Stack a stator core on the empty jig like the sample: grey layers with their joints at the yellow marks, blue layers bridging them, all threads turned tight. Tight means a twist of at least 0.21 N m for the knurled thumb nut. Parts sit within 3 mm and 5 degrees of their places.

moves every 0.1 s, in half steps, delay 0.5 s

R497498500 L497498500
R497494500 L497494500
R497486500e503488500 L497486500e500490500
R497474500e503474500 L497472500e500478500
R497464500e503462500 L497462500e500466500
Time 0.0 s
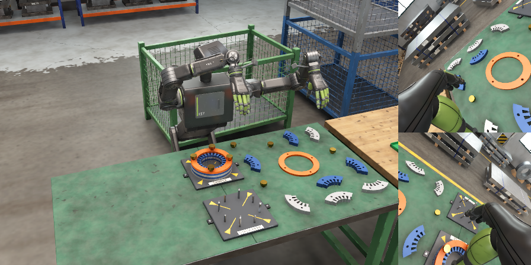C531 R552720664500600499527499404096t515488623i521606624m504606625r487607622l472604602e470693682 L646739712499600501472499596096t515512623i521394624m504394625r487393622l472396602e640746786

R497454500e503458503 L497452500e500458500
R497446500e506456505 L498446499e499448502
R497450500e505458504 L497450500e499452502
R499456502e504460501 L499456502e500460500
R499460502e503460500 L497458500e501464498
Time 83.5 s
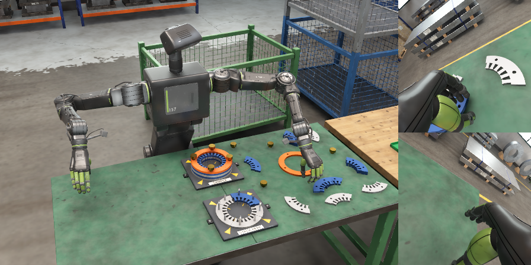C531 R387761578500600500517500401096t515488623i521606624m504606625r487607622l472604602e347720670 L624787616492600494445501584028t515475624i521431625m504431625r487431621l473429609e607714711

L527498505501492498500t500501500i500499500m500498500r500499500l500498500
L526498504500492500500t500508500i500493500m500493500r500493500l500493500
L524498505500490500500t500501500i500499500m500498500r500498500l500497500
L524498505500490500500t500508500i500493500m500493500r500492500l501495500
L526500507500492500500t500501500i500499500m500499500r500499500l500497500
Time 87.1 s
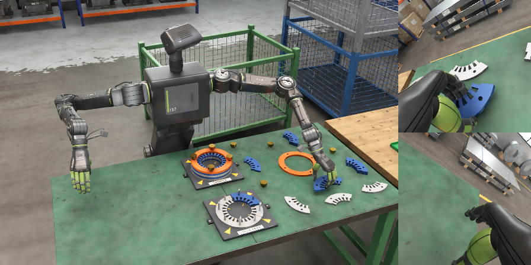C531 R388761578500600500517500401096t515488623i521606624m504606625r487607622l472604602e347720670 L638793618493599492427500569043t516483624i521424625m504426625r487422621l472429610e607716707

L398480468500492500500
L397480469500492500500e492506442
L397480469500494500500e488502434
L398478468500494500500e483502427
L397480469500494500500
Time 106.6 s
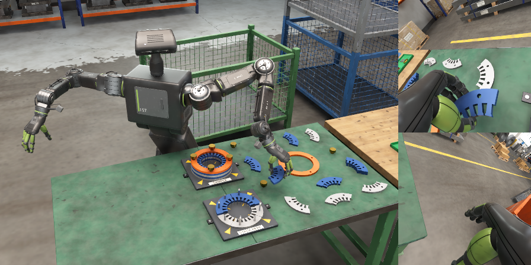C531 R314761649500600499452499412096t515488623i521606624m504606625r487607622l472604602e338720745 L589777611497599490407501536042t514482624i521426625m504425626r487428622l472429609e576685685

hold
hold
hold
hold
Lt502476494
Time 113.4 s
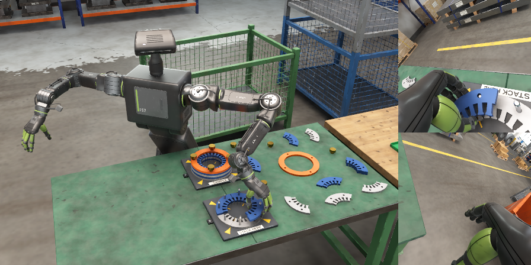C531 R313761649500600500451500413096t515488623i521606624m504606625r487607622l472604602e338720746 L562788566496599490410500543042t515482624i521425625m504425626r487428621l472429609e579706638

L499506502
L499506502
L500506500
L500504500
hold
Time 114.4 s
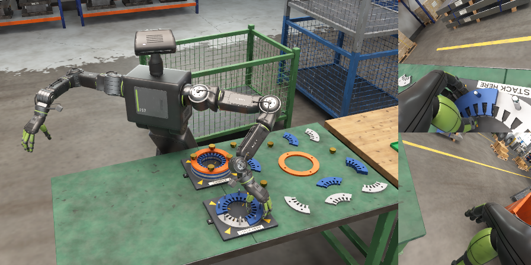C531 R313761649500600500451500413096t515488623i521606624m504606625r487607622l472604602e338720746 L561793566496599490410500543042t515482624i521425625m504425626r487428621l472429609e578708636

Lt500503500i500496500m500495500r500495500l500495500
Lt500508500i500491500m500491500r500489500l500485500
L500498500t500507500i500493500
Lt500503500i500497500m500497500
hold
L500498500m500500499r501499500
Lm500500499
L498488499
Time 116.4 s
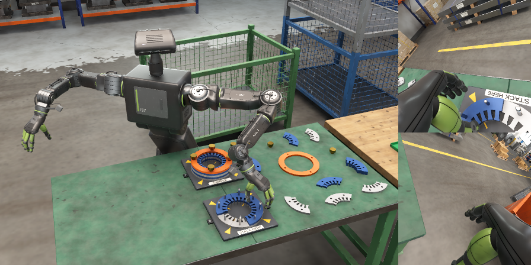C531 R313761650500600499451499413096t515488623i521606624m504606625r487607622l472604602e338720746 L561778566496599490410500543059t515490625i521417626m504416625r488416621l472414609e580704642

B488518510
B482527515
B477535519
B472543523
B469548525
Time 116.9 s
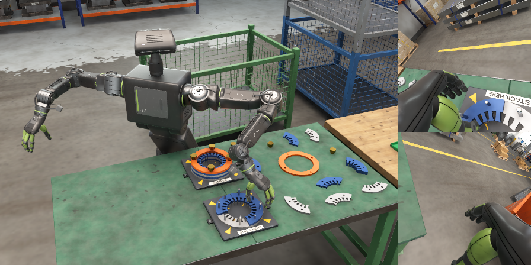C531 R313761649500600500452500412096t515488623i521606624m504606625r487607622l472604602e338720746 L562778566496599490410501543059t515490625i521417626m504416625r488416621l472414609e580704642

B466551528
B464553529
B464554530
B465552529
B467550527
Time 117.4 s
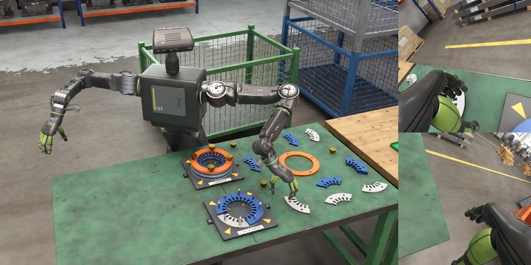C531 R342761645500600500459500409096t515488623i521606624m504606625r487607622l472604602e359720743 L597778582497599490407500536059t515490625i521417626m504416625r488416621l472414609e609704659

B469546525
B473540522
B478532518
B484524513
B490516509
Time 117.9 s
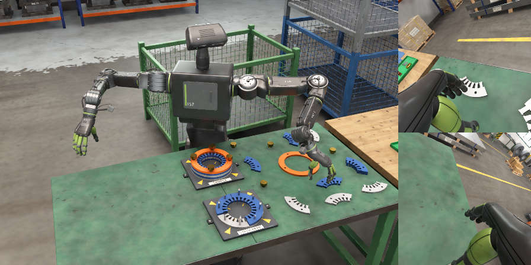C531 R378760643500600500468499405096t515488623i521606624m504606625r487607622l472604602e382720742 L637778606497599489403500526059t515490625i521417626m504416625r488416621l472414609e638704681

hold
hold
hold
hold
hold
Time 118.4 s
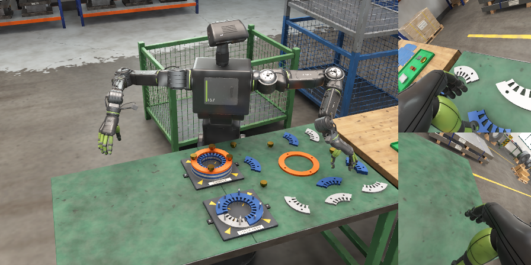C531 R403760644500600499475499403096t515488623i521606624m504606625r487607622l472604602e401720743 L665778626498599489402500519059t515490625i521417626m504416625r488416621l472414609e662704702

hold
hold
hold
hold
L515504516500490500500
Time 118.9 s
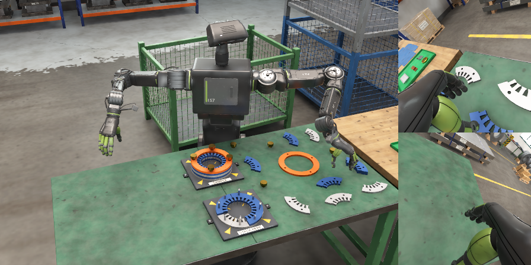C531 R403761643500600500475500403096t515488623i521606624m504606625r487607622l472604602e403720743 L665778626498599489402501519059t515490625i521417626m504416625r488416621l472414609e664704704

L534510534502478501500
L544514546503470500500
L552516553501466498500
L555516556501466498500
L554516554502466501500
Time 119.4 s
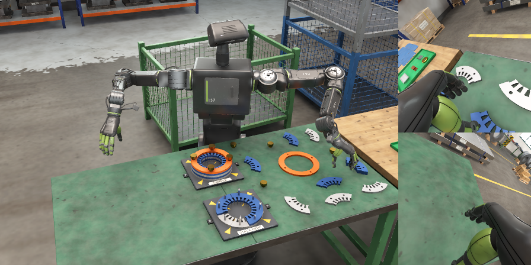C531 R403761643500600499475500403096t515488623i521606624m504606625r487607622l472604602e403720743 L666778627499599489401500516059t515490625i521417626m504416625r488416621l472414609e664703705

L554518554502464501500
L554516554501464498500
L554516554501466498500
L549516550501468498500
L537518537501476498500
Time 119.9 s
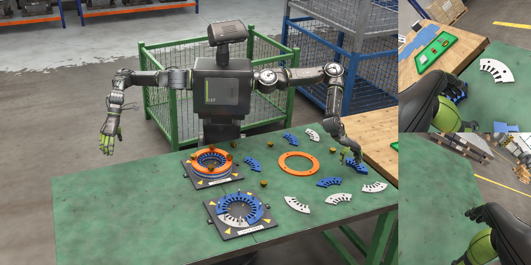C531 R403761643500600499475499403096t515488623i521606624m504606625r487607622l472604602e403720743 L681783642502600491401500485059t515490625i521417626m504416625r488416621l472414609e663700709

L521518521501486498500
L509512508500492500500
hold
hold
L498498499
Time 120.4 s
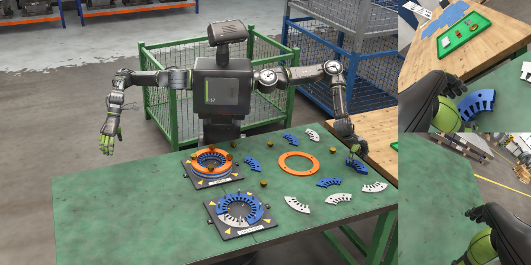C531 R403761643500600499475499403096t515488623i521606624m504606625r487607622l472604602e403720743 L694788656505600492410501456059t515490625i521417626m504416625r488416621l472414609e663699711

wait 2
L499514502
L499528502500498500500
L500528500
L501524498500498500500
L500516497
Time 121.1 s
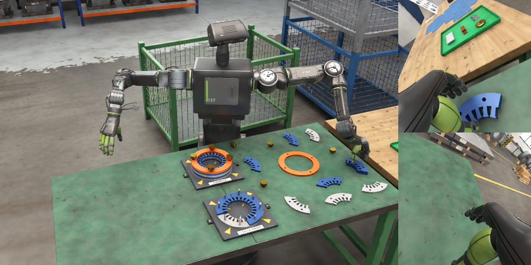C531 R403761643500600499475499403096t515488623i521606624m504606625r487607622l472604602e403720743 L695790657505600492412501453059t515490625i521417626m504416625r488416621l472414609e663699710

L498508499
L497504500
hold
hold
Lt500494500i500506500m500506500r500506500l500507500
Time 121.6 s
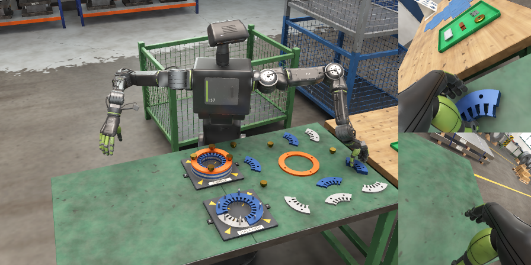C531 R403761643500600499475499403096t515488623i521606624m504606625r487607622l472604602e403720743 L696796657505600492413501451059t515490625i521417626m504416625r488416621l472414609e664702707

Lt500488500i500512500m500512500r500512500l500513500
Lt500489500i500512500m500512500r500512500l500512500
Lt500489500i500500499m500505501r500512500l500511500
Lt500495499i500503499m500500499r500503500l500502500
Lt501486497i500507499m500501499
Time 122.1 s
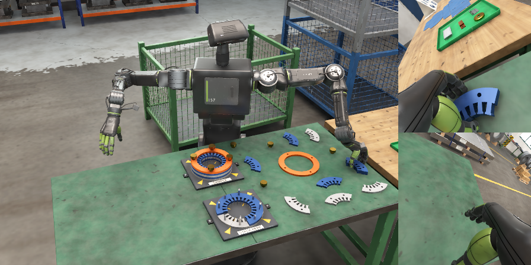C531 R403761643500600499475499403096t515488623i521606624m504606625r487607622l472604602e403720743 L695797657505600492413501451058t515490625i521417626m504417625r488417621l472415609e664702706

Lt501478495i500513498m500505498r500503499
Lt501477495
L501496498t501476494i499515497m501508498l500501500
L498482499
L492468493500504500500
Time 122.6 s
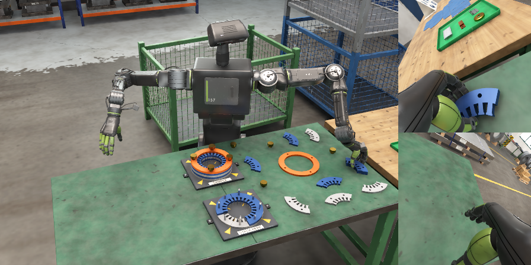C531 R403761643500600499475499403096t515488623i521606624m504606625r487607622l472604602e403720743 L695797657505600492413501451043t516482625i521425625m504424625r488428622l472429609e664702706

L467466480501516498500
L439470463501526498500
L424478453503532500500
L421484448503536500500
L420488446503536500500
L420488449503536500500
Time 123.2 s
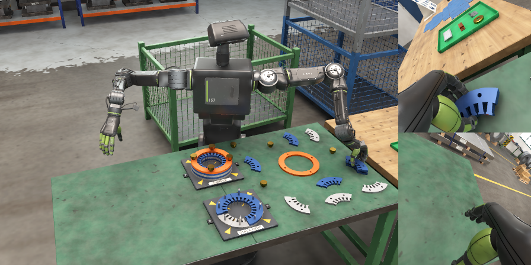C531 R404761643500600499475499403096t515488623i521606624m504606625r487607622l472604602e403720743 L694793656505600493411501454041t516482624i521425625m504425625r487428622l472429609e663701708

L418488451503536500500
L418488451503538500500
L420488449502538501500t499476494
L421486450502536501500
L421486450503536500500
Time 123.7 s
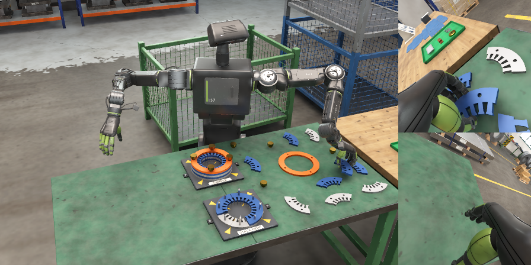C531 R403761643500600500475500403096t515488623i521606624m504606625r487607622l472604602e403720743 L671789641504600494401503488042t516482624i521425625m504425625r487429622l472429609e664703703

L420488449500536500500
L420488449502536501500
L421486450502536501500
L420488452502536501500e485520447
L420488452500536500500
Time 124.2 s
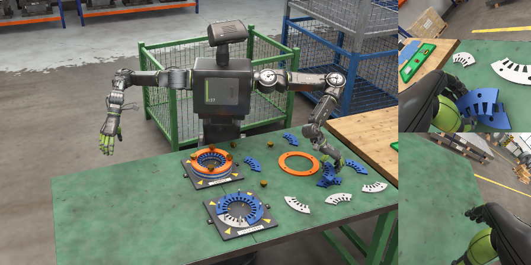C531 R403761643500600500475500403096t515488623i521606624m504606625r487607622l472604602e403720743 L651787629502600496402503520042t515482624i521425625m504425625r487428622l472429609e663708696

L421486450500536500500
L421488450502536501500
L421486450502538501500
L420486452502538501500
L420486452499536502500
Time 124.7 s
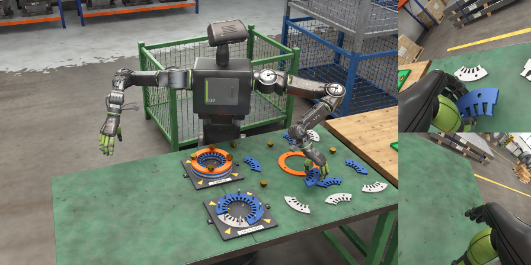C531 R403761643500600500475500403096t515488623i521606624m504606625r487607622l472604602e403720743 L627784614500600497417502555042t515482624i521425625m504425625r487428622l472429609e660717680

L423486452499536502500
L423488452500536503500e467506450
L422486453500536503500e462504449
L422486453499536502500e463504452
L422486453499536502500e463502454
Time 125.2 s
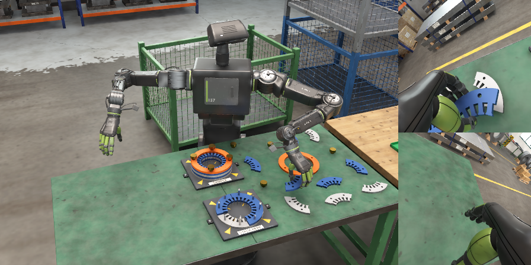C531 R403761643500600500475500403096t515488623i521606624m504606625r487607622l472604602e403720743 L607782601498600499439500579042t515482624i521425625m504425625r487428622l472429609e654721668

L423486452499536502500
L423486452499536502500
L424486453499536502500
L423486454499536504500
L423486454499536504500
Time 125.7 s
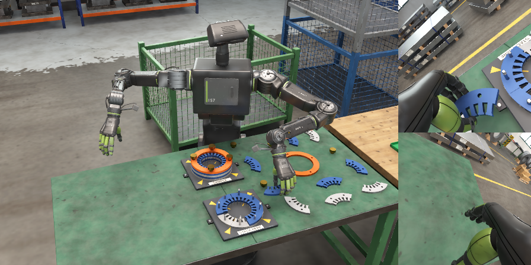C531 R403761643500600500475500403096t515488623i521606624m504606625r487607622l472604602e403720743 L583779586496600500473499596042t515482624i521425625m504425625r487428622l472429609e642724652

L423484452497536503500
L423484452497536503500i500514497m500507498r501504499e439490460
L424486453497536503500
L427488456497536503500
L433494458499532502500
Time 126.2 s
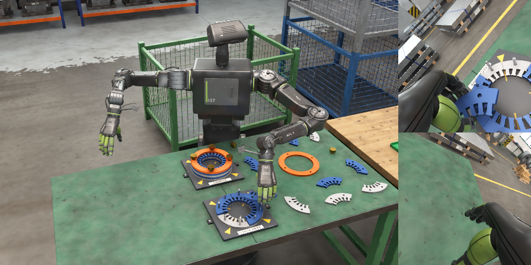C531 R403761643500600500475500403096t515488623i521606624m504606625r487607622l472604602e403720743 L563777574494600502504498600042t515482624i521425625m504425625r487428622l472429609e632725642

L455508472499522502500
L479522487499510502500
L497520497499504502500
hold
hold
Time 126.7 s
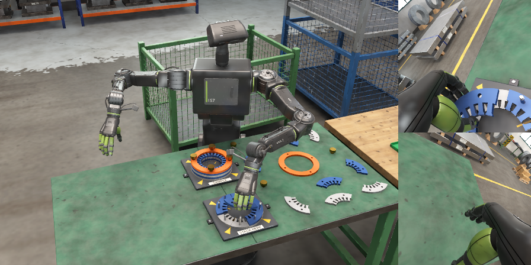C531 R403761643500600500475500403096t515488623i521606624m504606625r487607622l472604602e403720743 L539775559492600503541500591042t515482624i521425625m504425625r488428622l472429609e610724630

hold
hold
hold
hold
L505494504
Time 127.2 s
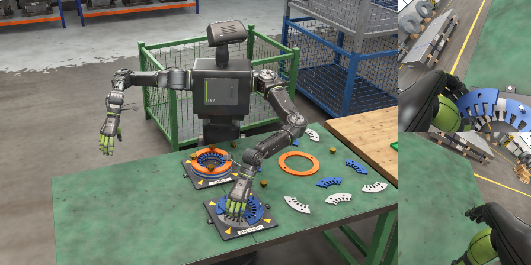C531 R403761643500600500475500403096t515488623i521606624m504606625r487607622l472604602e403720743 L536779557491600503545501589042t515482624i521425625m504425625r488428622l472429609e607726630

hold
Lt501476495
hold
hold
L499504504503496503500
L498512506503494505500
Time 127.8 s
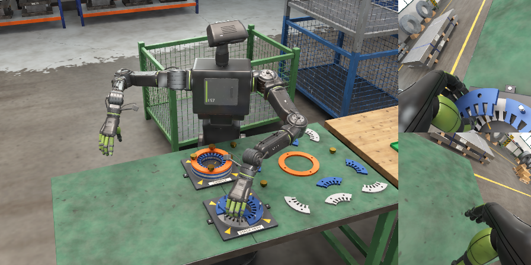C531 R403761643500600500475500403096t515488623i521606624m504606625r487607622l472604602e403720743 L537779557491600503545501589042t515482624i521425625m504425625r488428622l472429609e607726630

L499510504
hold
L503496503502500501500
hold
hold
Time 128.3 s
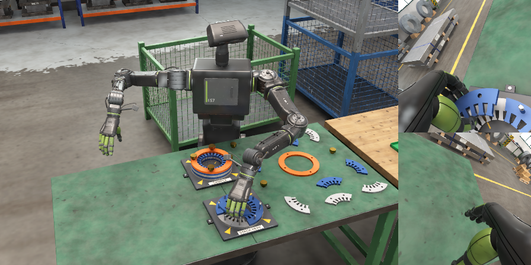C531 R403761643500600500475500403096t515488623i521606624m504606625r487607622l472604602e403720743 L536780557490599504544500590042t515482625i521426625m504425625r488428622l472429609e607727630

L502496501
L502498501
L502500501501500498500
L502504501
L502504501
